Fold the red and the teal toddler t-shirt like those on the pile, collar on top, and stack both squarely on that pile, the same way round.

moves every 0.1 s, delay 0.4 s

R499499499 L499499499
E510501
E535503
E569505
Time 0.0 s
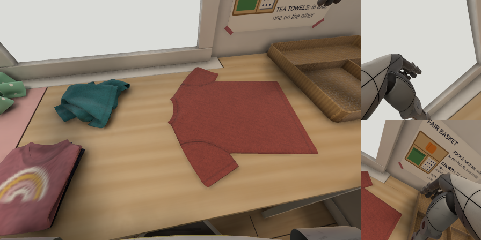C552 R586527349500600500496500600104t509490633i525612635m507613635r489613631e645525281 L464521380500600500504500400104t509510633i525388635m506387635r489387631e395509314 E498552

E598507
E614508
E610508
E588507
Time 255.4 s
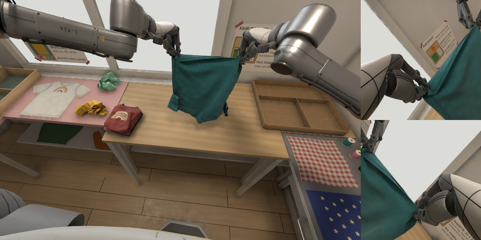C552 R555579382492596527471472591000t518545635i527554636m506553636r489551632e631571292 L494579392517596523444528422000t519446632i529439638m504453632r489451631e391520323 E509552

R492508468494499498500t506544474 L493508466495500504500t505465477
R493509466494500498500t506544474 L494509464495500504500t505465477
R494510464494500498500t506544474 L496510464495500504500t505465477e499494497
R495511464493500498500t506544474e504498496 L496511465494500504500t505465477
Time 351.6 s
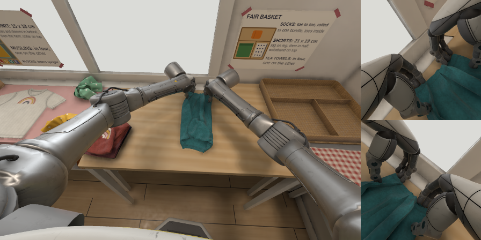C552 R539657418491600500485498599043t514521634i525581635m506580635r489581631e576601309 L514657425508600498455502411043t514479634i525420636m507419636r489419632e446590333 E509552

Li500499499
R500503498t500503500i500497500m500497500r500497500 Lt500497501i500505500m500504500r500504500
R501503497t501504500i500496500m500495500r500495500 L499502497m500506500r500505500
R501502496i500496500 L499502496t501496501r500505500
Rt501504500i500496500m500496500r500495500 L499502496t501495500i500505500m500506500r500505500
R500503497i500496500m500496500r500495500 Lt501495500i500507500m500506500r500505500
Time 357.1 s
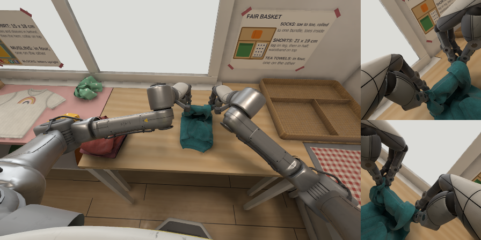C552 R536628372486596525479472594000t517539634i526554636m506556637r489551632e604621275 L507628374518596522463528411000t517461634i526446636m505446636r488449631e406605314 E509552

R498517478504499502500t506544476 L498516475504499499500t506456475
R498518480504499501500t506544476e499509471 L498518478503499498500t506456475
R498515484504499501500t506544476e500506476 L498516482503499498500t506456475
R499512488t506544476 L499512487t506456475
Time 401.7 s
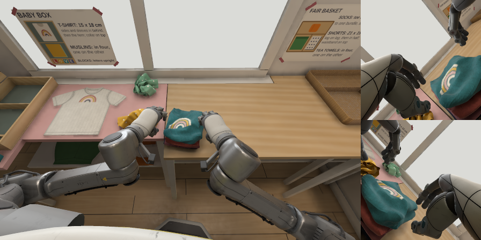C552 R526623339499588548470454584036t514524634i525577635m507577635r489577631e600633255 L479623345512588547462548421036t514475634i525423635m507423635r488423631e382615277 E509552

R516486522495501501500 L492485526495500501500e494471522
R511489516497501501500 L494489519497500501500e497480515
R507493508498501500500 L497493510498500500500e499490508
L499497502
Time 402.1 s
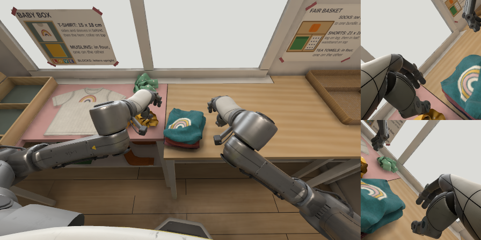C552 R535615349498593536471465589036t514524634i525577635m507577635r489577631e605625268 L473616357512593535461537416036t514475634i525423635m507423635r488423631e377602289 E509552

R501499499
hold
hold
hold
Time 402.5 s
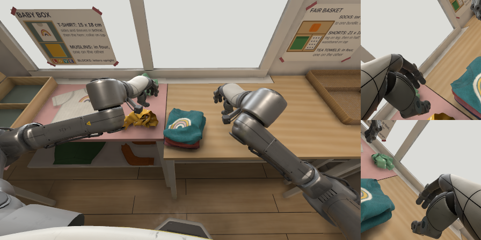C552 R540611357498595530472471591036t514524634i525577635m507577635r489577631e607619275 L470611366511595529460531414036t514475634i525423635m507423635r488423631e375592296 E509552

hold
R500500499 L501500499
hold
hold
hold
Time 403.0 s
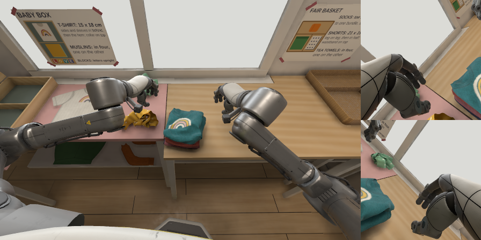C552 R540611357498595530472471592036t514524634i525577635m507577635r489577631e607619275 L470611366511595529460531414036t514475634i525423635m507423635r488423631e375592296 E509552

Rt501506501i501509501m500503501
Rt505528498i502533498m500517504r500511502
Rt510553488i503554488m500554498r498531501
Rt514569470i502559476m499572484r495562487
Rt512555468i501540477m498564473r493562476
R501499499t506528480m498530482r495543475
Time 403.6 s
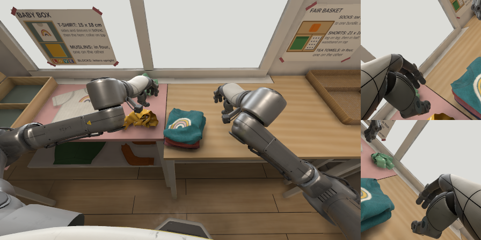C552 R540611357498595530472471592036t514525634i525579636m507577636r489577631e607619275 L470611366511595529460531414036t514475634i525423635m507423635r488423631e375593296 E509552

Rt502507493i500508492m499511490
Rt501503496i501507493m500506493r499507493
R500500499m500506494
R496503497501501501500
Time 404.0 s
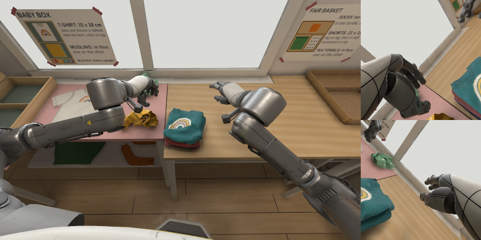C552 R540611357498595530472471592037t528594612i528644616m506651624r484637622e607619275 L470611366511595529460531414036t514475634i525423635m507423635r488423631e375593296 E509552

R491507494501503501500
R484513491501505502500
R478518489501507503500
R475521488502509503500
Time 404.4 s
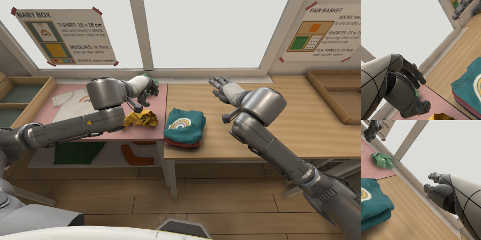C552 R540611357498595530472471592040t530604602i529655605m505665611r481656606e607619275 L470611366511595529460531414036t514475634i525423635m507423635r488423631e375593296 E509552

R475523488502509504500
R477523490502507503500
R479523492501504501500e482511488
R480523492500502501500e487508491
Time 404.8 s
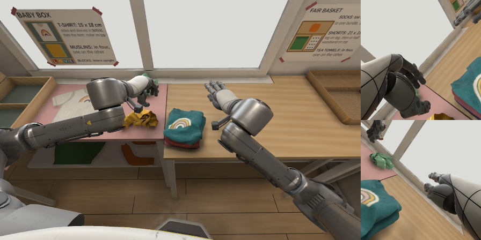C552 R533617354497595531480469593040t530604601i529655605m505666610r481656605e599626272 L470611366511595529460531414036t514475634i525423635m507423635r488423631e375593296 E509552

R482522493
R485521494
R488520495
R493519497
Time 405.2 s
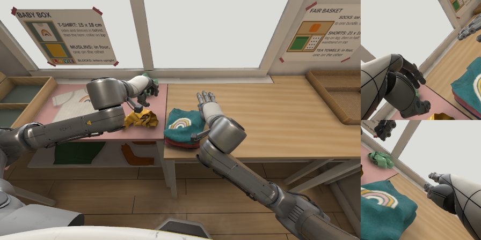C552 R523627350497594534492466594040t530604601i529655605m505666610r481656605e589633265 L471611366511595529460531414036t514475634i525423635m507423635r488423631e375593296 E509552

R497517499
R500517499
R500516499
R500515499501500500500e504500495
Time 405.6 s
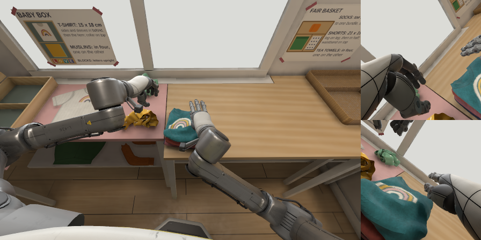C552 R516637348497594534492466594040t530604601i529655605m505666610r481656605e584636261 L471611366511595529460531414036t514475634i525423635m507423635r488423631e375593296 E509552

R500515499
R500514499
R500513499
R500512498
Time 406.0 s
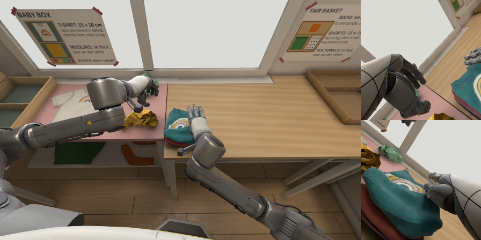C552 R515645348497594534492466594040t530604601i529655605m505666610r481656605e584638257 L471611366511595529460531414036t514475634i525423635m507423635r488423631e375593296 E509552

R501510499
R501508499t500500501
R501507499
R501506499t499498503
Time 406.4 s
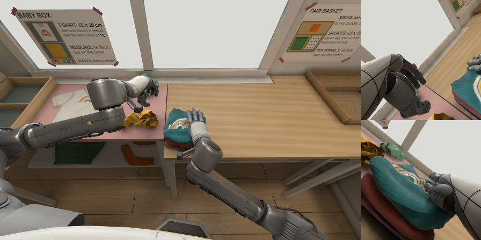C552 R515651348497594534492465594040t530605601i529655605m505666610r481656605e585638255 L471612366511595529460531414036t514475634i525423635m507423635r488423631e375593296 E509552

R501504499
R500503499
Rt499496504
Rt499496505
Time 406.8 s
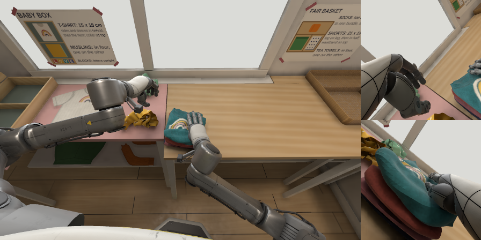C552 R515655348497594535492465593038t531606599i529655605m505666610r481656605e585639253 L471612366511595529460531414036t514475634i525423635m507423635r488423631e375593296 E509552

R501501499t499495506
hold
Rt499495506
hold
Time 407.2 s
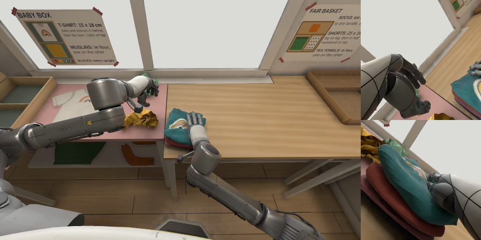C552 R515656348497594535492465593037t531607598i529655605m505666610r481656605e585639253 L471612366511595529460531414036t514475634i525423635m507423635r488423631e375593296 E509552

Rt498494506
Rt498494506
Rt498494507
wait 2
Rt498494507
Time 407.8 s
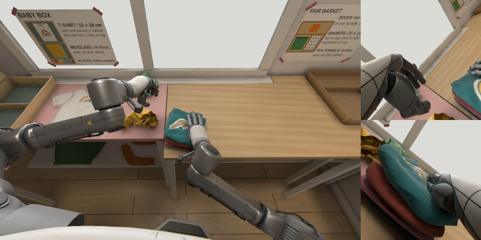C552 R515656348497594535492465593039t531606599i529655605m505666610r481656605e585639253 L471612366511595529460531414036t514475634i525423635m507423635r488423631e375593296 E509552

hold
hold
hold
hold
R501503498
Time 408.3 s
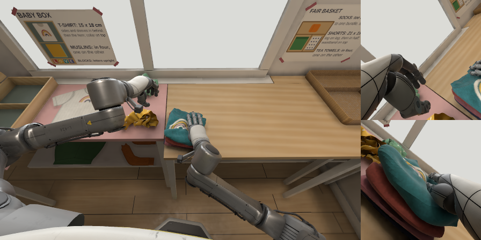C552 R515656348497594535492465593039t531605601i529655605m505666610r481656605e585639253 L471612366511595529460531414036t514475634i525423635m507423635r488423631e375593296 E509552

R501504498
hold
R501501499t498493507
R501494499
R500484499t498493508e501497510
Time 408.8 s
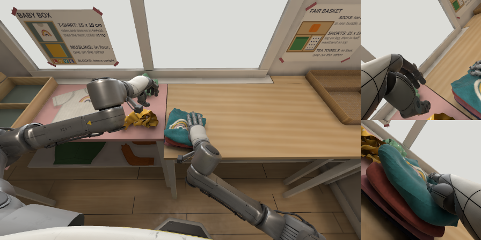C552 R515657348497594535492465593039t531605600i529655605m505666610r481656605e585639253 L471612366511595529460531414036t514475634i525423635m507423635r488423631e375593296 E509552

R500476499
R499472499
R493472499t500499500
R486474500t501504496
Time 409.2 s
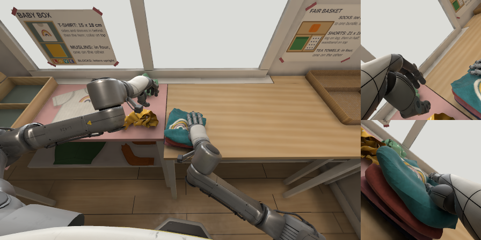C552 R515655348497594535493465593042t530603603i529655605m505666610r481656605e585639253 L471612366511595529460531414036t514475634i525423635m507423635r488423631e375593296 E509552

R479478501t501505494e484495524
R475485501t501505495e489491530
R474497500e488493523
R475507499
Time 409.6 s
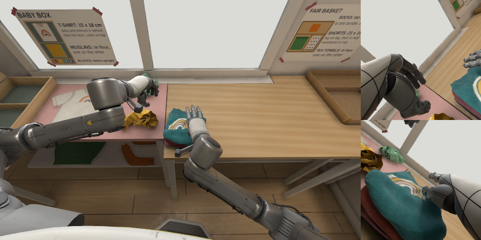C552 R512643348497594534492465594045t529599607i529655605m505666610r481656605e583638258 L471611366511595529460531414036t514475634i525423635m507423635r488423631e375593296 E509552

R481513499
R488516499
R494517499
R498517499
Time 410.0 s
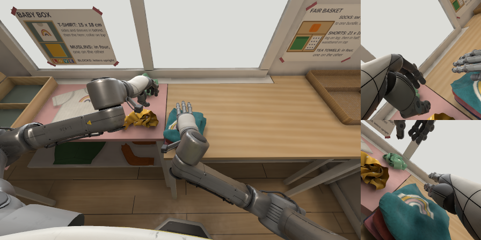C552 R501640348497594534493466594040t530604602i529655605m505666610r481656605e577635267 L471611366511595529460531414036t514475634i525423635m507423635r488423631e375593296 E509552

R500518499
R501518499e504500497
R501515499
R501512499
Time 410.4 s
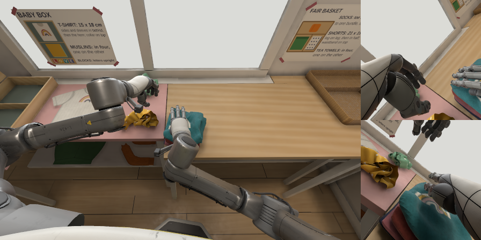C552 R496647349497594534492466594040t530604601i529655605m505666610r481656605e572637266 L471611366511595529460531414036t514475634i525423635m507423635r488423631e376593296 E509552

R500509498
R500506499
R500504499
R501504499
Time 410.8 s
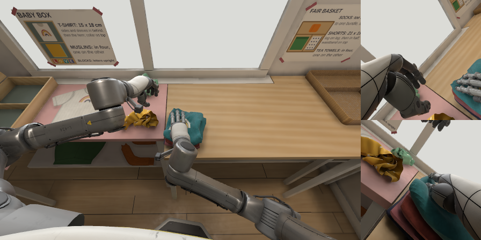C552 R496654349497594534492465594040t530605601i529655605m505666610r481656605e573637264 L471611366511595529460531414036t514475634i525423635m507423635r488423631e376593296 E509552

Rt499497503
hold
Rt499496505
Rt499496505
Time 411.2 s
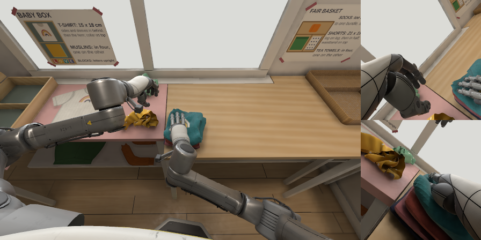C552 R496657349497594535492465593038t531606599i529655605m505666610r481656605e573638263 L471611366511595529460531414036t514475634i525423635m507423635r488423631e376593296 E509552

R501501499t499496505
Rt499495505
Rt499495506
hold
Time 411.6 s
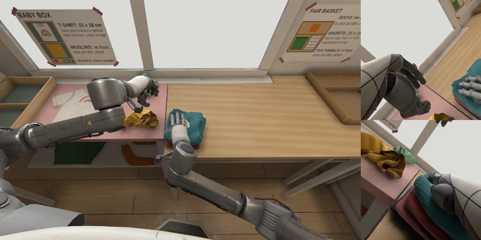C552 R496657349497594535493465593038t531606599i529655605m505666610r481656605e573638263 L471611366511595529460531414036t514475634i525423635m507423635r488423631e376593296 E509552

Rt499495506
hold
hold
Rt498494506
Rt498494507
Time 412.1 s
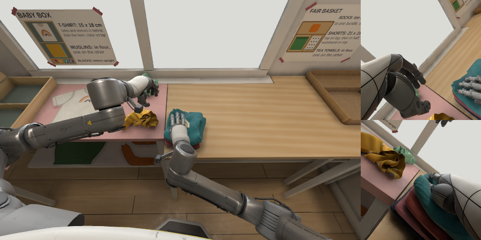C552 R496657349497594535493465593039t531606600i529655605m505666610r481656605e573638263 L471611366511595529460531414036t514475634i525423635m507423635r488423631e376593296 E509552

R501500499
R501496499
R501492499
R501487499
R501481499
R502478498e499496510
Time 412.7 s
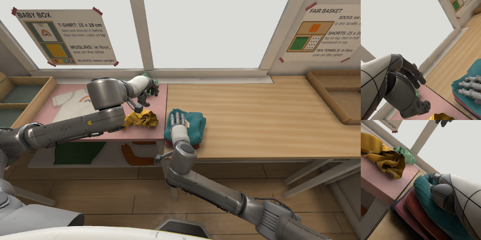C552 R496657349497594535493465593040t531605601i529655605m505666610r481656605e573638263 L471611366511595529460531414036t514475634i525423635m507423635r488423631e376593296 E509552

R502476499t500502498
R504475500t501504496
R509473502t501504495
R516472504t501503497
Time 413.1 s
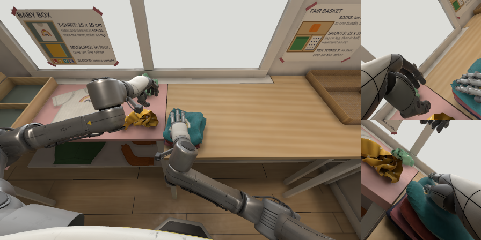C552 R496652348497594534492465594044t529601606i529655605m505666610r481656605e573637264 L471611366511595529460531414036t514475634i525423635m507423635r488423631e376593296 E509552

R522473506e513493512
R526476507e517492512
R529479509e518492509
R531482510e520492507
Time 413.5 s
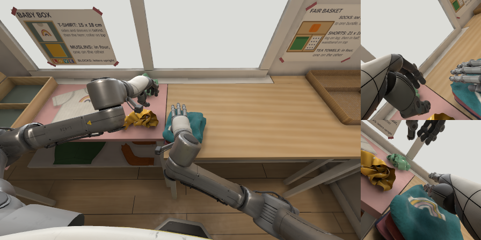C552 R498641349497594535492465593041t530603603i529655605m505666610r481656605e573636268 L471611366511595529460531414036t514475634i525423635m507423635r488423631e376593296 E509552

R534483511e524491506
R538485512
R541487514
R541490514
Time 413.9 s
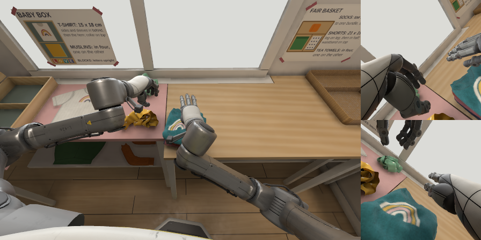C552 R508631353497594534492466594040t530605601i529655605m505666610r481656605e579633272 L471611366511595529460531414036t514475634i525423635m507423635r488423631e375593296 E509552

R537492512
R529495510
R519497506e515492500
R509499502
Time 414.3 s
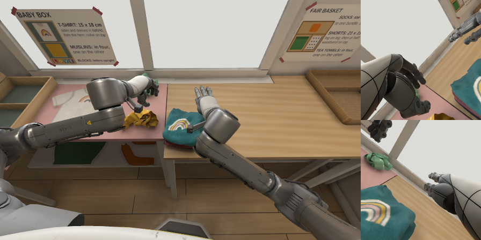C552 R524624359497594534492466594040t530605601i529655605m505666610r481656605e591629273 L471611366511595529460531414036t514475634i525423635m507423635r488423631e375593296 E509552

hold
hold
hold
Rt500498502i500499501
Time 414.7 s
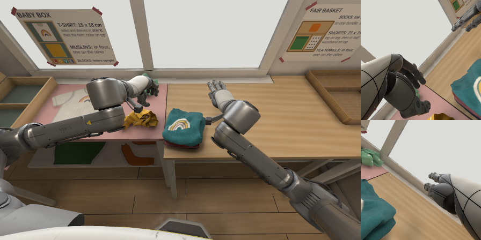C552 R536622364497594534492466594040t530605601i529655605m505666610r481656605e600625272 L470611366511595529460531414036t514475634i525423635m507423635r488423631e375593296 E509552

Rt495481517i499490510m500494506r500498502
Rt488445534i497477521m501478517r502489511
Rt482410532i497468524m501464521r505477518
Rt484410516i497469519m502463517r506471519
Ri498479511m501469509r505469515
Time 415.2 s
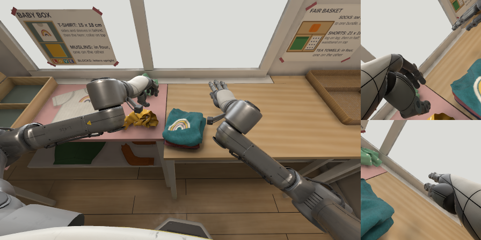C552 R537622364497594534492465594040t530604601i529655605m505666610r481656605e601625272 L470611366511595529460531414036t514475634i525423635m507423635r488423631e375593296 E509552

Rt495468495r503481508
Rr501489504
Rm500498500
R501499500500499500500t500502500i500494501m500496500r500495500
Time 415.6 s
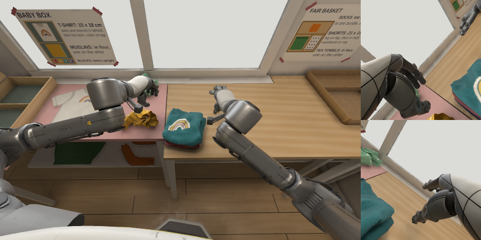C552 R537622364497594534492465594088t514522638i526622631m506630632r486634623e601625272 L471611366511595529460531414036t514475634i525423635m507423635r488423631e375593296 E509552

R503499502500496500500t501507501i500491501m500493500r500493500
R507499504500492500500t502510500i500489500m500490499r500491500
R510500507500488500500t502511500i500490500m500490500r500490500
R511500509500486500500t502509500i500490500m500490500r500489500
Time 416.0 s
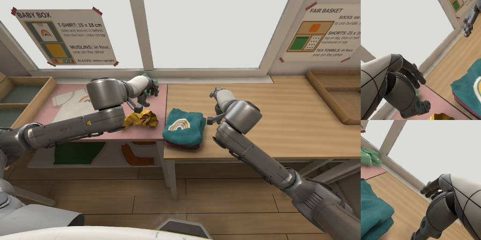C552 R537622364497594534492465594104t509491633i525612635m507613636r488614631e601625272 L471611366511595529460531414036t514475634i525423635m507423635r488423631e375593296 E509552

R512500511500484501500t501509500i500490500m500489500r500489500
R512500511500483501500t502510500i500489500m500489500r500489500
R511501511500483501500t502511500i500489500m500489500r500489500
R511501511500483501500t502510500i500489500m500489500r500489500
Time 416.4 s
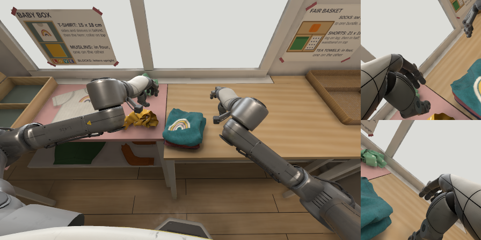C552 R539623366494594533481466592083t511502634i525600635m506603635r488604631e607622272 L471611366511595529460531414036t514475634i525423635m507423635r488423631e375593296 E509552

R510501511500483501500t502509500i500495500m500490500r500494500
R509501510500482500500t500502500i500496500m500495500r500495500
R508501510500482500500t500502500m500497500r500496500
R507501511500483501500t500501500i500498500
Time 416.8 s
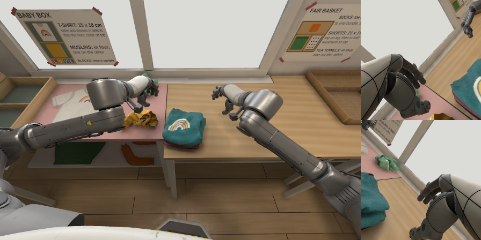C552 R543623371486594530459466585058t513514634i525586635m506589635r488589631e618612273 L470611366511595529460531414036t514475634i525423635m507423635r488423631e375593296 E509552

R506502511500483501500t501514498i499492499m500495499
R506502511500483501500t500501500i500499500m500499500
R505503511500483500500t500499500i500502500
R504503511500483500500t499495501
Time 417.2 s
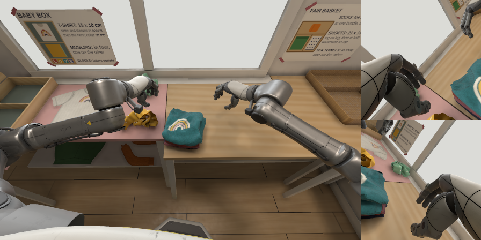C552 R547625376479594525438467571043t514520634i525579635m506580635r488581631e628598278 L470611366511595529460531414036t514475634i525423635m507423635r488423631e375593296 E509552

R504503510500483500500
R503504509500483500500
R502505509499483500500
R502506510499483500500
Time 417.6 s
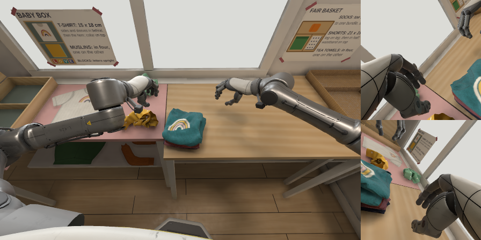C552 R549627381472594519422466553037t514525634i524577635m506578635r488579631e631583286 L470611366511595529460531414036t514475634i525423635m507423635r488423631e375593296 E509552

R502507509500483500500
R502507508500484500500
R502506508500485499500
R501505507500487499500
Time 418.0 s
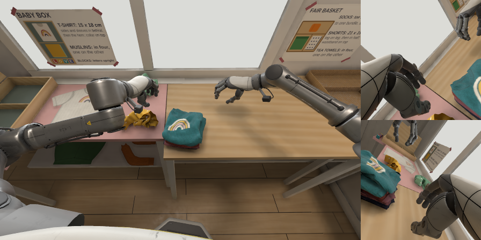C552 R550629386468594512412466532040t514523634i525579635m506578635r488579631e624582295 L470611366511595529460531414036t514475634i525423635m507423635r488423631e375593296 E509552

R500504504500490499500
R500502501500493499500
hold
hold
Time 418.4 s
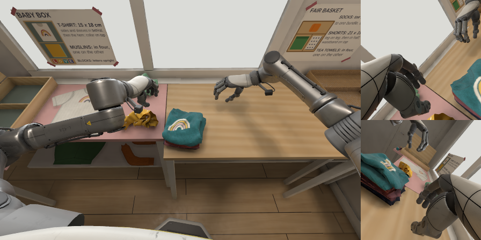C552 R551632389465594504407465509040t514523634i525579635m506578635r488579631e611582305 L470611366511595529460531414036t514475634i525423635m507423635r488423631e375593296 E509552

hold
R501499499
hold
hold
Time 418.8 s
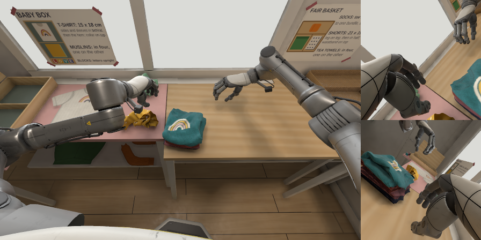C552 R551634391465594500406465499040t514523634i525579635m506578635r488579631e604580310 L470611366511595529460531414036t514475634i525423635m507423635r488423631e375593295 E509552

R500499498
hold
B491500500
B477500500
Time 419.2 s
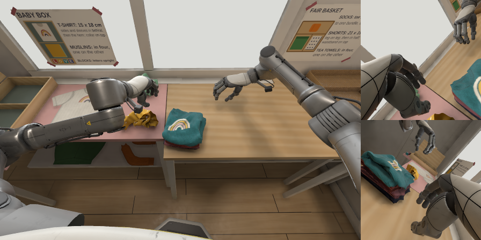C552 R551634391466594500406466499040t514523634i525579635m506578635r488579631e604580310 L470611366511595529460531414036t514475634i525423635m507423635r488423631e375593296 E509552

B467500500
B466500500
B475500500
hold
hold
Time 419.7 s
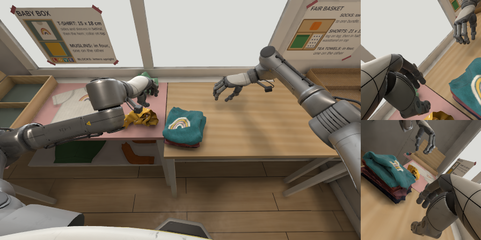C552 R551635390466594499406466499040t514523634i525579635m506578635r488579631e604580307 L470612364511595528460530413036t514475634i525423635m507423635r488423631e374592293 E509552

hold
hold
hold
hold
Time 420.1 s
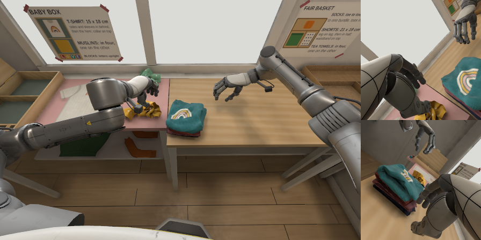C551 R551633393466594501406466499040t514523634i525579635m506578635r488579631e604581314 L471611367511595530460532414036t514475634i525423635m507423635r488423631e376593299 E509552

hold
hold
hold
hold
